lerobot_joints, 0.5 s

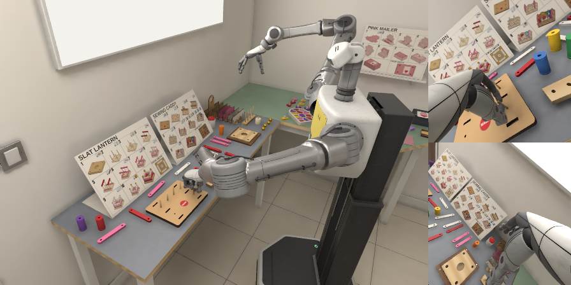R joints 41 141 -56 110 -39 41 160, 413 -534 1217, 0 0 -100, 100 0 0, 104, tips 9 -10 133, 25 112 135, 7 113 135, -11 113 131. L joints 77 48 -92 102 -141 47 -106, 620 84 843, 8 -3 -100, -93 37 -8, 0, tips 18 -40 122, 20 -61 124, 7 -47 69, -12 -43 65. Torso joints 727. Base. Camera 384 1064 1720, 12 -84 -52, -99 -16 2
{"right_j1.pos": 41.0, "right_j2.pos": 141.0, "right_j3.pos": -56.3, "right_j4.pos": 110.1, "right_j5.pos": -39.2, "right_j6.pos": 40.8, "right_j7.pos": 159.6, "right_grip.pos": 100, "right_thumb_x.pos": 8.8, "right_thumb_y.pos": -9.9, "right_thumb_z.pos": 133.1, "right_index_x.pos": 24.9, "right_index_y.pos": 112.2, "right_index_z.pos": 134.9, "right_middle_x.pos": 6.5, "right_middle_y.pos": 112.7, "right_middle_z.pos": 135.3, "right_ring_x.pos": -11.4, "right_ring_y.pos": 113.1, "right_ring_z.pos": 131.4, "left_j1.pos": 77.4, "left_j2.pos": 48.5, "left_j3.pos": -92.1, "left_j4.pos": 102.5, "left_j5.pos": -140.8, "left_j6.pos": 46.7, "left_j7.pos": -106.0, "left_grip.pos": 0, "left_thumb_x.pos": 18.0, "left_thumb_y.pos": -40.0, "left_thumb_z.pos": 121.8, "left_index_x.pos": 20.1, "left_index_y.pos": -60.6, "left_index_z.pos": 123.7, "left_middle_x.pos": 7.0, "left_middle_y.pos": -47.5, "left_middle_z.pos": 68.9, "left_ring_x.pos": -11.6, "left_ring_y.pos": -42.6, "left_ring_z.pos": 65.0, "t1.pos": 727.1, "forward.pos": 0.0, "left.pos": 0.0, "turn_left.pos": 0.0}

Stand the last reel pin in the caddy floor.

{"right_j1.pos": 41.0, "right_j2.pos": 141.0, "right_j3.pos": -56.3, "right_j4.pos": 110.1, "right_j5.pos": -39.2, "right_j6.pos": 40.8, "right_j7.pos": 159.6, "right_grip.pos": 100, "right_thumb_x.pos": 8.8, "right_thumb_y.pos": -9.9, "right_thumb_z.pos": 133.1, "right_index_x.pos": 24.9, "right_index_y.pos": 112.2, "right_index_z.pos": 134.9, "right_middle_x.pos": 6.5, "right_middle_y.pos": 112.7, "right_middle_z.pos": 135.4, "right_ring_x.pos": -11.4, "right_ring_y.pos": 113.0, "right_ring_z.pos": 131.4, "left_j1.pos": 77.4, "left_j2.pos": 48.4, "left_j3.pos": -92.1, "left_j4.pos": 102.5, "left_j5.pos": -140.8, "left_j6.pos": 46.7, "left_j7.pos": -105.9, "left_grip.pos": 6, "left_thumb_x.pos": 17.0, "left_thumb_y.pos": -35.0, "left_thumb_z.pos": 121.8, "left_index_x.pos": 19.1, "left_index_y.pos": -66.9, "left_index_z.pos": 123.5, "left_middle_x.pos": 7.0, "left_middle_y.pos": -47.0, "left_middle_z.pos": 77.8, "left_ring_x.pos": -10.6, "left_ring_y.pos": -43.6, "left_ring_z.pos": 70.0, "t1.pos": 727.1, "forward.pos": 0.0, "left.pos": 0.2, "turn_left.pos": 0.0}
